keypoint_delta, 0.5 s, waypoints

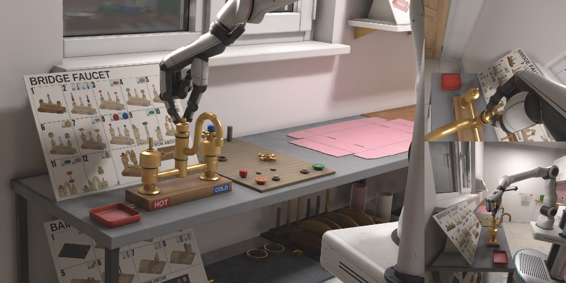R -52 363 1575, 0 100 -1, -100 0 7, 0, tips 9 56 176, 35 78 178, 8 64 99, -14 59 88, -31 58 79. Base. Camera 559, 1 26 97, 100 -4 0

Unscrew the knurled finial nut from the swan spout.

R500501500508501500492501501t506490500i494509500m500500500r500500500l501500500 B500500500
